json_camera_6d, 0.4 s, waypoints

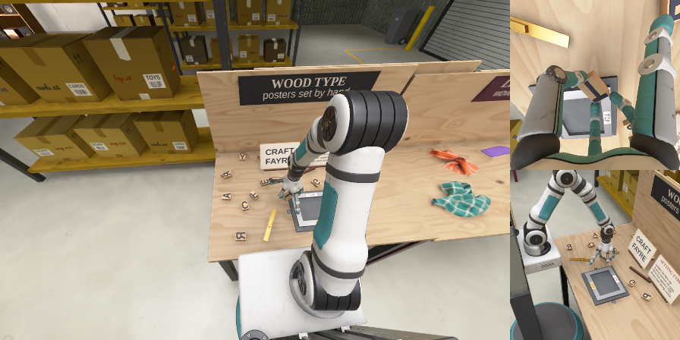R 173 126 879, 0 64 77, 83 -43 36, 51, tips 0 -33 147, 104 -33 137, 20 27 147, -20 27 147, -102 -34 137. Base. Camera 835, 0 -64 -77
{"arm": {"position": [0.173, 0.126, 0.879], "rotation": [-0.563, -0.634, 0.530, 0.826, -0.429, 0.364], "gripper": 0.051, "thumb": [0.000, -0.033, 0.147], "index": [0.104, -0.033, 0.137], "middle": [0.020, 0.027, 0.147], "ring": [-0.020, 0.027, 0.147], "little": [-0.102, -0.034, 0.137]}, "base": [0.000, 0.000, 0.000]}

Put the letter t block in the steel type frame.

{"arm": {"position": [0.223, 0.133, 0.875], "rotation": [-0.963, -0.208, 0.171, 0.270, -0.735, 0.623], "gripper": 0.036, "thumb": [0.000, -0.028, 0.145], "index": [0.107, -0.034, 0.135], "middle": [0.018, 0.024, 0.145], "ring": [-0.017, 0.024, 0.146], "little": [-0.104, -0.034, 0.137]}, "base": [0.000, 0.000, 0.000]}
